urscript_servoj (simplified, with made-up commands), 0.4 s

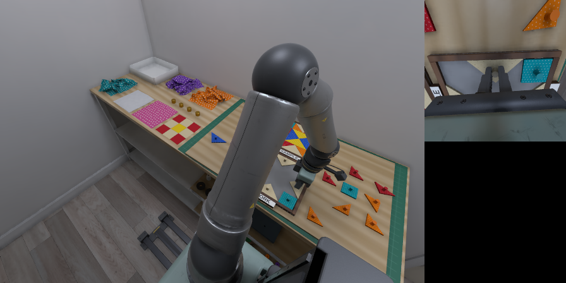R joints 79 27 -30 121 22 37 53, -61 -414 857, 0 0 -100, -6 100 0, 12. Torso joints 474. Base. Camera -18 87 1486, 43 -54 -72, -79 -62 0
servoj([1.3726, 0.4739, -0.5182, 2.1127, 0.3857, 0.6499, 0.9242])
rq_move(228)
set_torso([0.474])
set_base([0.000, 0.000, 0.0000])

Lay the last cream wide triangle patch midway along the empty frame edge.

servoj([1.3749, 0.4764, -0.5169, 2.1117, 0.3876, 0.6486, 0.9218])
rq_move(181)
set_base([0.000, 0.000, -0.0001])
